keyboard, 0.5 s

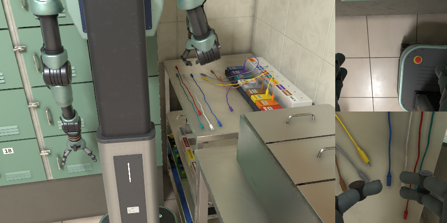R 116 668 1683, 0 100 8, -96 2 -26, 22, tips 0 -20 130, 12 19 131, -12 18 130. L -464 1033 1369, -5 99 14, 99 4 9, 126, tips 0 75 145, 12 -74 147, -12 -74 147. Base. Camera 1641, -1 49 87, 100 3 0

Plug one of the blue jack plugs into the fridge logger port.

R> a1 r1 s1 x1 L> s1 B 14 -18 4.1
